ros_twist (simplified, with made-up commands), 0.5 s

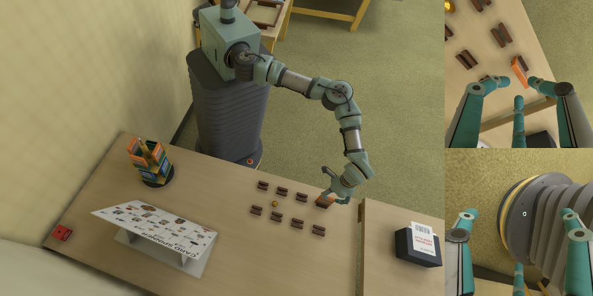R -79 -313 407, -12 48 -87, 42 82 39, 142, tips 0 -82 147, 71 41 147, -71 41 147. L -99 772 865, 0 0 -100, -71 -71 0, 35, tips 0 26 147, 22 -13 146, -22 -13 147. Base. Camera 470 894 1820, -22 -48 -85, -90 44 -1

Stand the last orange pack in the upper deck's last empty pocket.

right_twist: {linear: {x: 0.000, y: 0.000, z: 0.000}, angular: {x: 0.00, y: 0.00, z: 0.00}}
right_gripper: {position: 0.142}
right_thumb: {thumb_x: 0.000, thumb_y: 0.000, thumb_z: 0.000}
right_index: {index_x: 0.000, index_y: 0.000, index_z: 0.000}
right_middle: {middle_x: 0.000, middle_y: 0.000, middle_z: 0.000}
left_twist: {linear: {x: 0.005, y: 0.000, z: -0.035}, angular: {x: 0.00, y: 0.00, z: 0.02}}
left_gripper: {position: 0.036}
left_thumb: {thumb_x: 0.000, thumb_y: 0.000, thumb_z: 0.000}
left_index: {index_x: 0.000, index_y: 0.000, index_z: 0.000}
left_middle: {middle_x: 0.000, middle_y: 0.000, middle_z: 0.000}
cmd_vel: {linear: {x: 0.000, y: 0.000}, angular: {z: 0.000}}
